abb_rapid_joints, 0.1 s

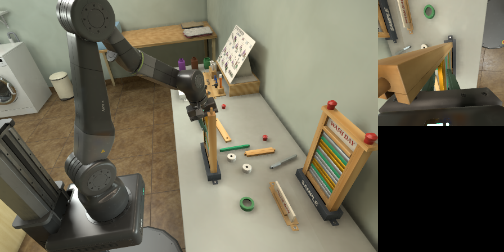R joints -39 27 103 -14 40 -41, 470 206 246, 25 0 -97, -97 0 -25, 28. Torso joints 532. Base. Camera 357 -487 814, 4 78 -62, 99 -12 -9
MoveAbsJ [-39.1,26.8,103.0,-14.4,40.0,-40.7], vmax, fine, tool0;
g_MoveTo 28.4;
Set_torso [532.2];
Set_base [0.0,0.0,0.0];

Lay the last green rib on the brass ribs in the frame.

MoveAbsJ [-38.2,24.4,98.9,-11.1,45.7,-47.8], vmax, fine, tool0;
Set_base [0.0,0.2,0.0];
